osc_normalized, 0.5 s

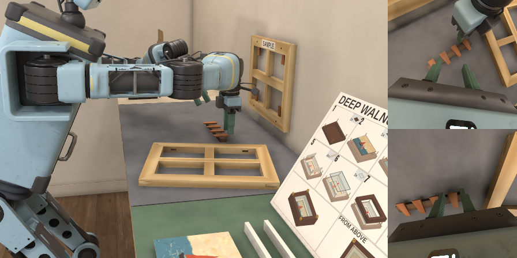R 589 17 39, 0 0 -100, 1 -100 0, 35. L 523 130 114, 40 -41 -82, -71 -70 0, 49. Base. Camera 205 -1249 459, 19 93 -30, 98 -20 1

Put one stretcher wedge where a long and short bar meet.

[0.003, 0.002, -0.097, 0.000, 0.000, 0.000, 0.36, 0.000, 0.000, 0.000, 0.000, 0.000, 0.000, 0.12, 0.000, 0.000, 0.000]
